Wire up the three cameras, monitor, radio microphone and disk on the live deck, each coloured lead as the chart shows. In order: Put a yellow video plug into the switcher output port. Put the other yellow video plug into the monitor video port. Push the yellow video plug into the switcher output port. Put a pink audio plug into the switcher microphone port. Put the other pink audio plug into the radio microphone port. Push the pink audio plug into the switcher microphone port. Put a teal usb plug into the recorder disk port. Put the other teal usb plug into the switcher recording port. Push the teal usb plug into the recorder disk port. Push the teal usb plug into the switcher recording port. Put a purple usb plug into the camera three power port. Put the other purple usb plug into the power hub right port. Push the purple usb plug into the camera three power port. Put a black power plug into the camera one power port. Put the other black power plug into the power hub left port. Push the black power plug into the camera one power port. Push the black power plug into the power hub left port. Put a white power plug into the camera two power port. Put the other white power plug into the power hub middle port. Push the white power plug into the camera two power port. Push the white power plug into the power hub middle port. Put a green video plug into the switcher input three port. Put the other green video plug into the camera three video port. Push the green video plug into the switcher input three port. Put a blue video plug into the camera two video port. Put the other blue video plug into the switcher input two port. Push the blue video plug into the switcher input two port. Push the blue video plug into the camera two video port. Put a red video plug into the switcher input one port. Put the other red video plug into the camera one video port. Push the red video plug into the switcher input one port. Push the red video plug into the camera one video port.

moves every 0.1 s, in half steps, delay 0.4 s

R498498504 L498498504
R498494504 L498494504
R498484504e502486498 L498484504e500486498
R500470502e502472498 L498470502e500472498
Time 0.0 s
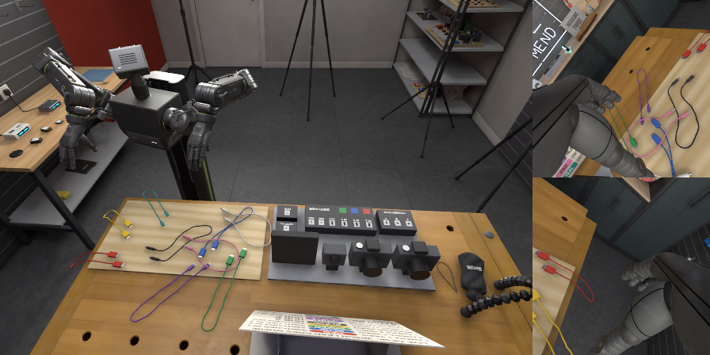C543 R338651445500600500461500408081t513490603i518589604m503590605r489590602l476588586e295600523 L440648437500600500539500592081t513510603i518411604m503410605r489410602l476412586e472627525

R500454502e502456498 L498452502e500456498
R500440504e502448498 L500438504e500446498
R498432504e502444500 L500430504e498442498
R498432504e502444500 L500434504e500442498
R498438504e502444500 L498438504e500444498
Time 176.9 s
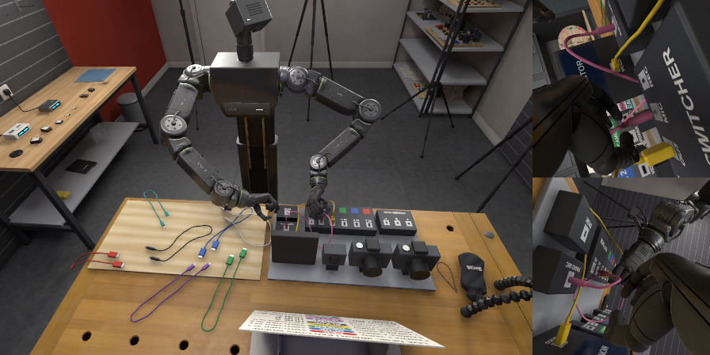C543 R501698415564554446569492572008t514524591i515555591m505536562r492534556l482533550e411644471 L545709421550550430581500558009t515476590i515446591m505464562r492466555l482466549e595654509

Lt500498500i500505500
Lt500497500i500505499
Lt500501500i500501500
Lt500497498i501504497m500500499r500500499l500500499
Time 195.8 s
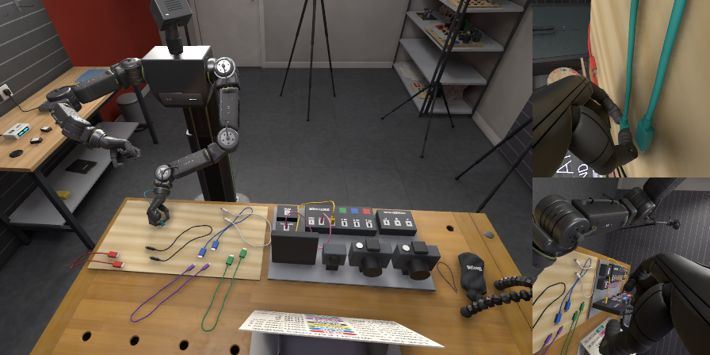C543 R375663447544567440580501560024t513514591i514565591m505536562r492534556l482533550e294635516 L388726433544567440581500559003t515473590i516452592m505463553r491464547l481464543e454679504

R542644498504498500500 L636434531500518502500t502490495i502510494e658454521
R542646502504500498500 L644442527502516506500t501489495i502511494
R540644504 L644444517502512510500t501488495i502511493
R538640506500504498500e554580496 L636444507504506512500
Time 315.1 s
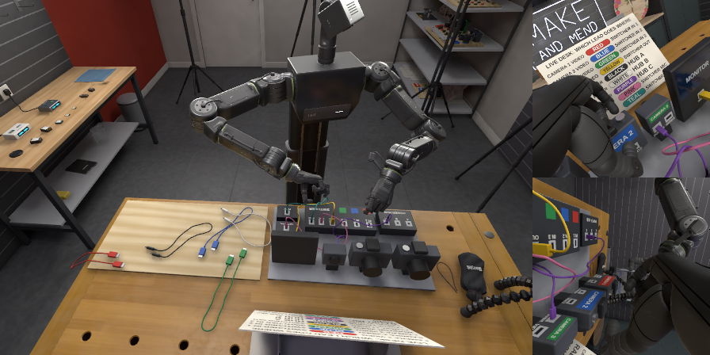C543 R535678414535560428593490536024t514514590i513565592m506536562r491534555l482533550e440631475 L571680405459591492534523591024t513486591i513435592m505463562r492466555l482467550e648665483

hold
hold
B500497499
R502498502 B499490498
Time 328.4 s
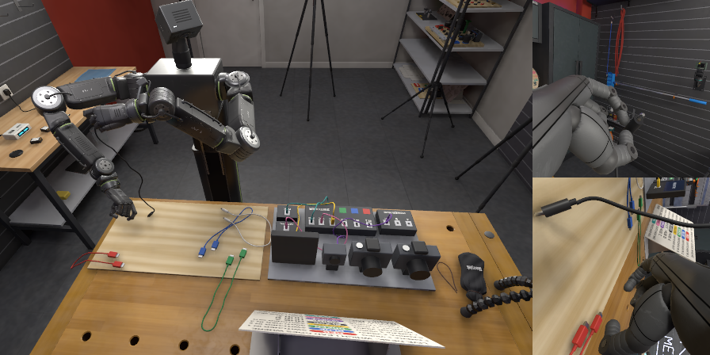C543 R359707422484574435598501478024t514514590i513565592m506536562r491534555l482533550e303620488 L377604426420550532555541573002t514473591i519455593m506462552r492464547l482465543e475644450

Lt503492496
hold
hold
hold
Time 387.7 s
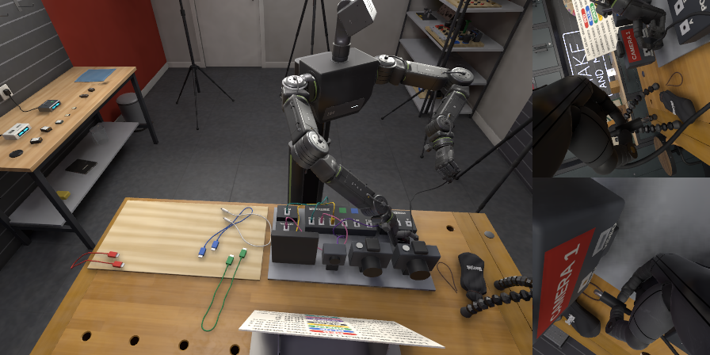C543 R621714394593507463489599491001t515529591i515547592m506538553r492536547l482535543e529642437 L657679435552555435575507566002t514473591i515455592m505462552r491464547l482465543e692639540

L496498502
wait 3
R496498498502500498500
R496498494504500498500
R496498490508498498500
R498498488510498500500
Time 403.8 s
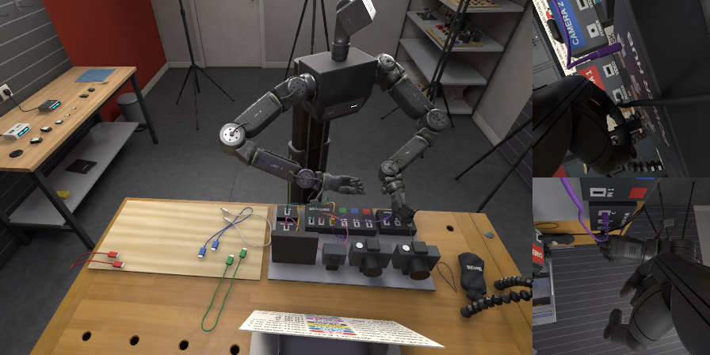C543 R576677421575467443563562547008t514525591i515554592m505536562r491533555l482533550e465650465 L625712418568542439564506576002t514473591i516455592m505462552r491464547l482465543e664668509

Lt503487494i503513492
hold
Li503513492
hold
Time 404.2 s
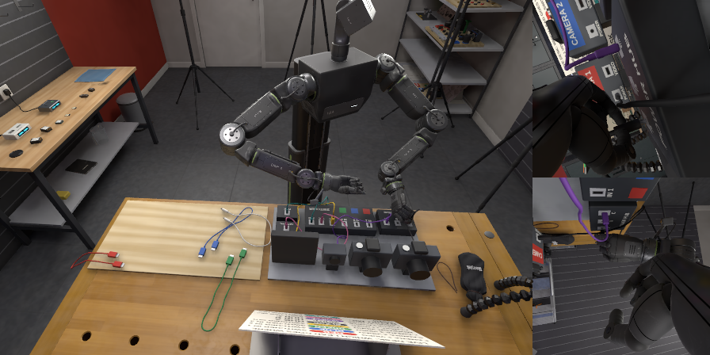C543 R576677421575467443563562547008t514525591i515554592m505536562r491533555l482533550e465651465 L625712418568542439564506576002t513472590i516455592m505462552r491464547l482465543e663668509

L504502502498500502500
L504502504498500504500
L504506504e502498500
L502510504
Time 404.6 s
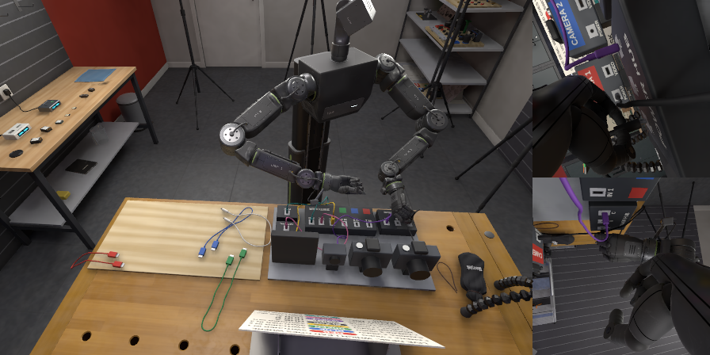C543 R576677421575467443563562547008t514525591i515554592m505536562r491533555l482533550e465651465 L625712418568542439564506576002t513472590i516455592m505462552r491464547l482465543e663668509

L502512502500500502500
L502514502
hold
hold
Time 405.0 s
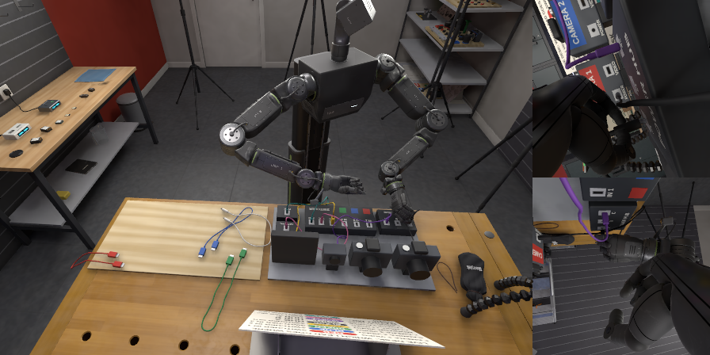C543 R576677421575467443563562547008t514525591i515554592m505536562r491533555l482533550e465651465 L625712418567542439564508576002t513472590i516455592m505462552r491464547l482465543e664668509

hold
L504504502
L504502502t504490495i502510493m500500502r500500501
L504500502t504496498i501501497m500501504l500500501
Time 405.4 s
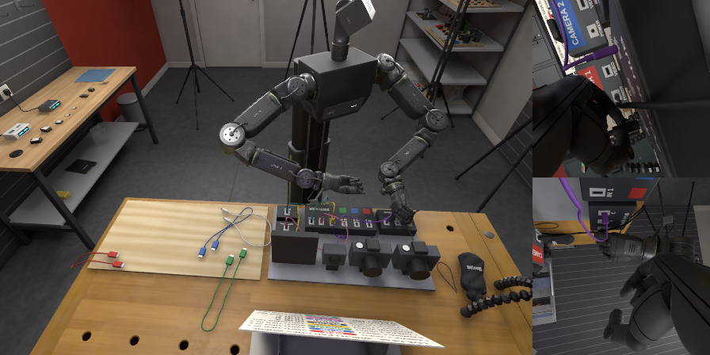C543 R576677421575467443563562547008t514525591i515554592m505536562r491533555l482533550e465651465 L625713418567542439564509576001t511472590i516455592m505462552r491464547l482465543e663668509

Lt503503500i499492499m500501508r500501504l501503504
Lt503505501i499490500m500500506r500502507l501502504
Lt502506501i498491500m500500505l500501503
L500498504t500503500i499496500m500500503l500500502
Lt500501500r500500502
Ll500500501
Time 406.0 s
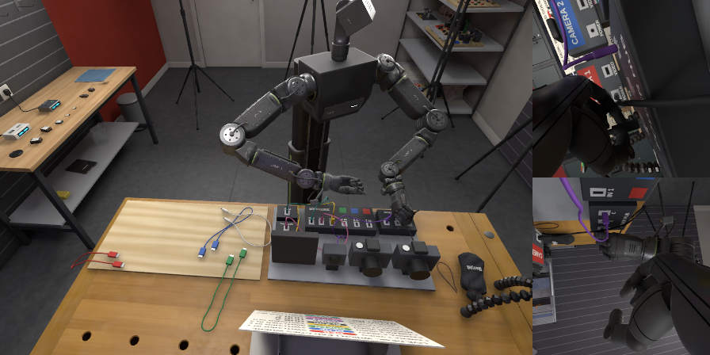C543 R576677421575467443563562547008t514525591i515554592m505536562r491533555l482533550e465651465 L625713418567543439564508576002t513472590i516452591m505463557r491465549l482466544e664668509

Ll500500501
L504496502502500500500i500501500l500500501
L506488500508502502500
L506478500514506502500l501500501
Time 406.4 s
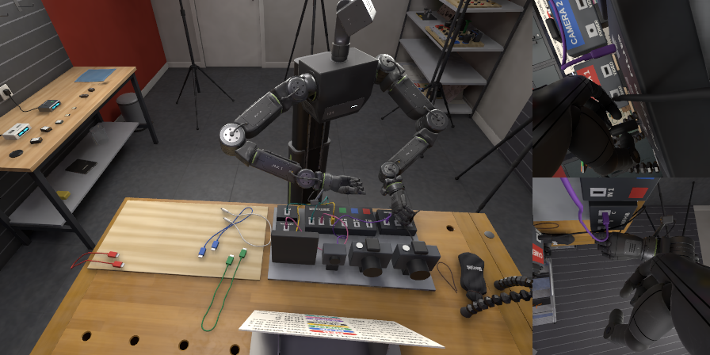C543 R576677421575467443563562547008t514525591i515554592m505536562r491533555l482533550e465650465 L625713418567543439564508576011t515477590i514444591m505463562r491466555l482467548e664668509

L504468500520508502500
L502470500520508502500
L502478500
hold
hold
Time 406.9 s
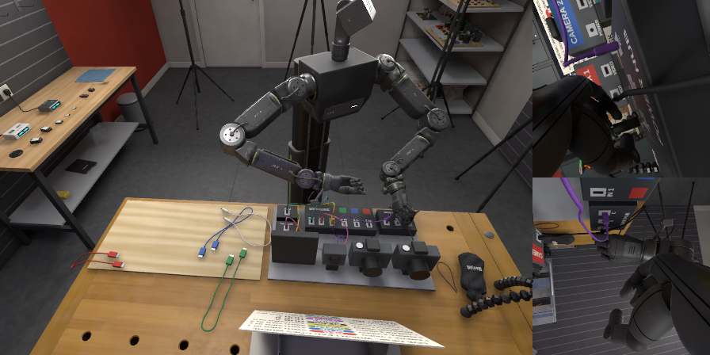C543 R576677421575467443563562547008t514525591i515554592m505536562r491533555l482533550e465651465 L625712418566546440565505576011t515477590i514445591m505463562r491466556l482467550e666665508

hold
hold
Lt500497500i500502500
L500498504t500495500i501505500
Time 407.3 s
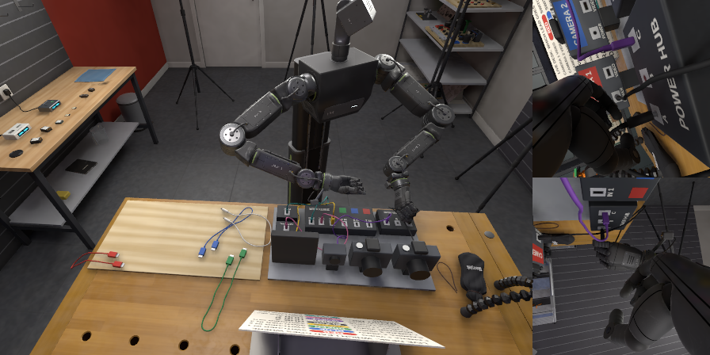C543 R576677421575467443563562547008t514525591i515554592m505536562r491533555l482533550e465651465 L625709418564551442567500574011t515477590i514445591m505463562r491466556l482467550e667662508

hold
Li501505500
Li500505500
Lt500499500i500505500
Lt500498500i500505500
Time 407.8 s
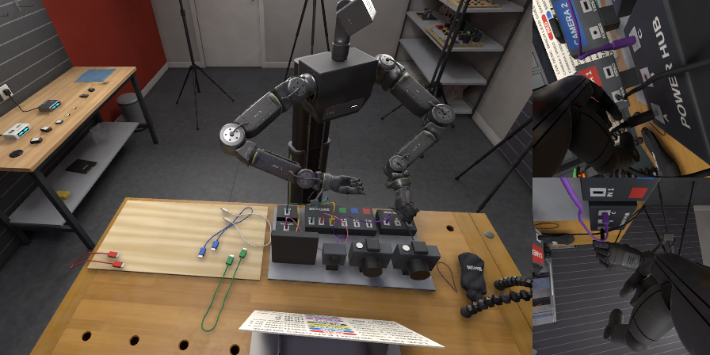C543 R576677421575467443563562547008t514525591i515554592m505536562r491533555l482533550e465651465 L626709418564551442567500574008t515475591i515446591m505463562r491466556l482467550e667662508

Lt500497500i501505500
Lt500496500
Lt500500499i500501499
Lt500496497i500504497m500500499r500500499
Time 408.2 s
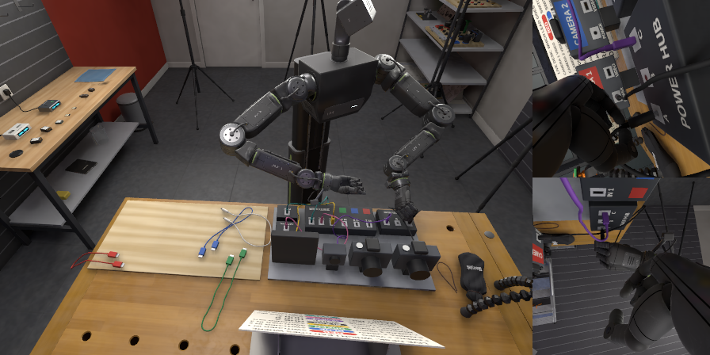C543 R576677421575467443563562547008t514525591i515554592m505536562r491533555l482533550e465651465 L625709418564551442567500574002t515472591i515453592m505463562r491466556l482467550e667662508

Lt501495497i501505497m500500498r500500498l500500498
Lm500500497r500500497
Li501505498l500500498
Lt501494498i501506497m500500497r500500498l500500498
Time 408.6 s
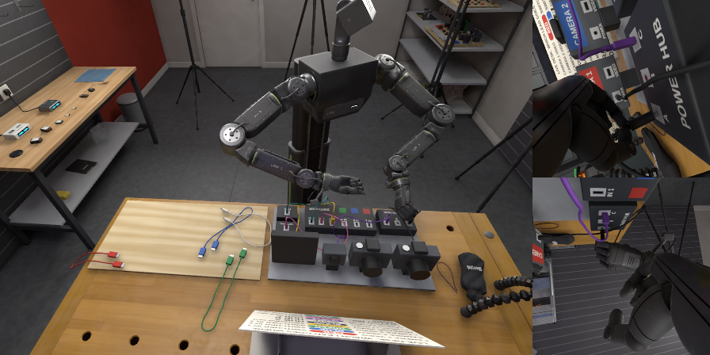C543 R576677421575467443563562547008t514525591i515554592m505536562r491533555l482533550e465651465 L625709418564551442567500574000t515470591i516456592m505463562r491466556l482467550e667662508

Lr500500498
Lt500495498i500505497m500500497r500500498l501499498
Li500504497r500500498
Lm500500498r500499498l500499498
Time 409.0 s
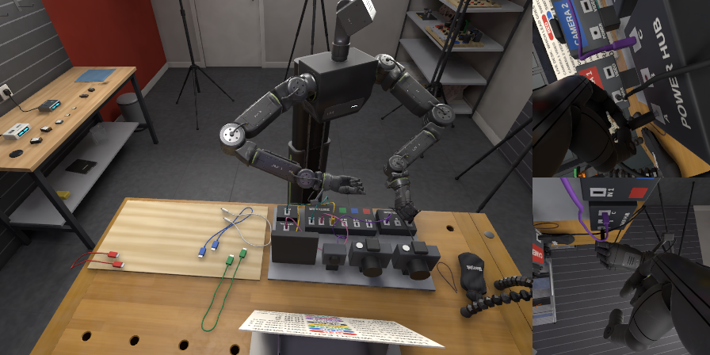C543 R576677421575467443563562547008t514525591i515554592m505536562r491533555l482533550e465651465 L625709418564551442567500574000t515470590i516456592m505463559r491466553l482467548e667662508

hold
hold
hold
hold
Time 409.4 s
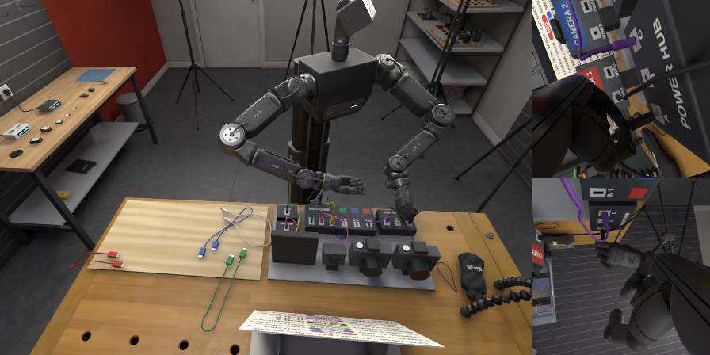C543 R576677421575467443563562547008t514525591i515554592m505536562r491533555l482533550e465651465 L625709418564551442567500574000t515470590i516456592m505463555r492466550l482466544e667662508

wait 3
L502500504
L502502504
L502504504
L502508504
L502512504t501495498i501506497r500499499
L504516504t501494498m500499499l500500499
L504520504t501493497i501507496m500499498r500499498
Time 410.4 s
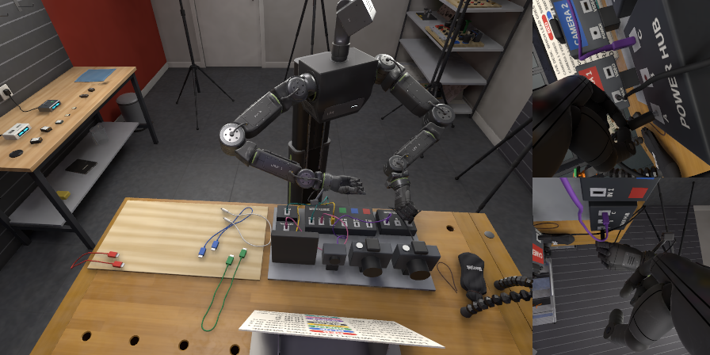C543 R576677421575467443563562547008t514525591i515554592m505536562r491533555l482533550e465651465 L626709418564551442567500574000t514470590i516456592m505463555r492466549l482466544e667662508

L504522504i502508496l500499499
R502500500 L504522504t502492496i502509495r500499499
Lt502491496
Lr500499499
